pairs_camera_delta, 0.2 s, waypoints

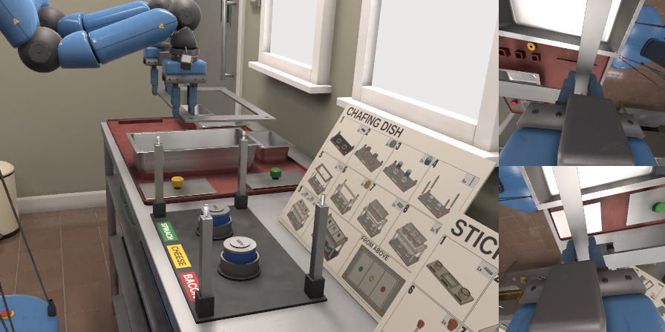R -158 -130 1254, -5 94 33, 94 -7 35, 27. L -252 -216 1492, -6 95 32, -94 6 -35, 27. Base. Camera 490, 4 -95 -32

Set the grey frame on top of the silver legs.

R: position x=+31 y=+0 z=-46 rotation rx=-0.3 ry=+0.6 rz=-0.4 grip=-11 | L: position x=+31 y=+1 z=-45 rotation rx=+0.0 ry=+0.6 rz=-0.9 grip=-12
